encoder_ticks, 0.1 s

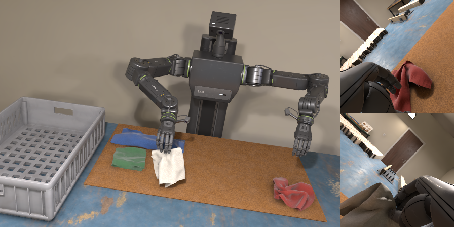R joints 100 37 -111 86 32 -43 82, 714 -164 129, 45 2 -89, 89 5 45, 0, tips 15 36 103, 18 53 105, 5 45 107, -11 43 102, -24 45 91. L joints 114 73 -115 103 82 -46 22, 560 352 127, 8 -3 -100, -98 20 -9, 41, tips 13 -13 104, 18 -66 106, 3 -66 105, -11 -66 102, -23 -67 92. Torso joints 620. Base. Camera 1856 -92 807, -91 -6 -41, -11 99 10
3184,2467,790,3029,2412,1560,2985,0,15,36,103,18,53,105,5,45,107,-11,43,102,-24,45,91,3345,2883,738,3216,2981,1521,2297,41,13,-13,104,18,-66,106,3,-66,105,-11,-66,102,-23,-67,92,620,0,0,2048

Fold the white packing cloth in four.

3154,2510,806,3112,2316,1520,3050,0,16,57,92,17,41,100,4,34,101,-11,44,102,-24,45,91,3345,2883,737,3216,2980,1521,2298,40,13,-13,104,18,-66,106,3,-66,105,-11,-66,102,-24,-67,92,620,0,0,2048
